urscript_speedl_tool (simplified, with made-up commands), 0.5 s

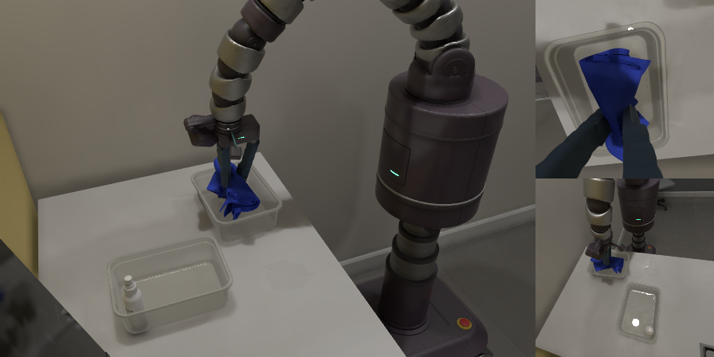R -110 730 1040, -6 98 17, -92 1 -40, 18. Camera 835, -1 57 82, 100 2 0

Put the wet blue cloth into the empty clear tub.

speedl(in_tool([0.021, -0.001, 0.118, 0.00, 0.00, 0.00]), a=5)
rq_move(255)
